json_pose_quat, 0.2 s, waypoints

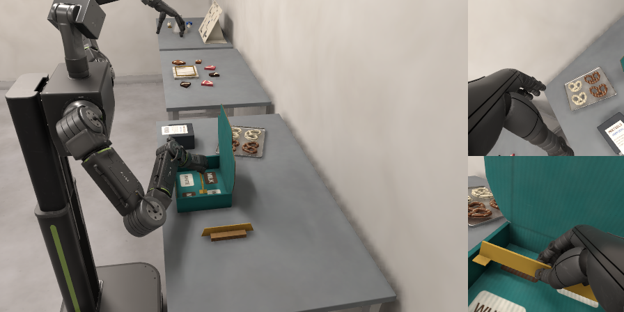R 422 22 86, 8 48 -87, 100 0 9, 0, tips 12 34 104, 20 45 105, 6 44 105, -8 36 47, -18 35 43. L 348 398 509, 0 0 -100, -100 0 0, 81, tips 13 10 103, 18 -89 104, 3 -90 105, -11 -90 102, -24 -88 86. Base. Camera 322 -1228 945, 16 83 -54, 99 -17 3
{"right": {"position": [0.422, 0.022, 0.086], "rotation": [0.145, -0.678, -0.691, -0.206], "gripper": 0.000, "thumb": [0.012, 0.034, 0.104], "index": [0.020, 0.045, 0.105], "middle": [0.006, 0.044, 0.105], "ring": [-0.008, 0.036, 0.047], "little": [-0.018, 0.035, 0.043]}, "left": {"position": [0.348, 0.398, 0.509], "rotation": [0.002, 0.707, -0.707, 0.000], "gripper": 0.081, "thumb": [0.013, 0.010, 0.103], "index": [0.018, -0.089, 0.104], "middle": [0.003, -0.090, 0.105], "ring": [-0.011, -0.090, 0.102], "little": [-0.024, -0.088, 0.086]}, "base": [0.000, 0.000, 0.000]}

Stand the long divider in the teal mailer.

{"right": {"position": [0.422, 0.019, 0.049], "rotation": [0.147, -0.672, -0.693, -0.214], "thumb": [0.012, 0.043, 0.101], "index": [0.019, 0.041, 0.104], "middle": [0.005, 0.039, 0.102], "ring": [-0.009, 0.036, 0.047]}, "left": {"position": [0.347, 0.397, 0.509]}}
